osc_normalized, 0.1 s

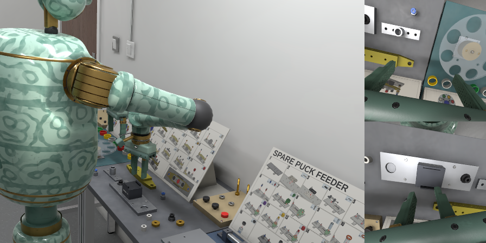R 345 -45 98, 1 1 -100, -19 98 0, 35. L 436 241 146, 0 0 -100, 18 98 0, 110. Base. Camera -520 -1181 741, 65 70 -30, 75 -66 7

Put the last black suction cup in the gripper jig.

[0.007, -0.153, -0.023, 0.001, 0.001, 0.190, 0.36, 0.000, 0.000, 0.000, 0.000, 0.000, 0.000, -1.00, 0.000, 0.000, 0.000]
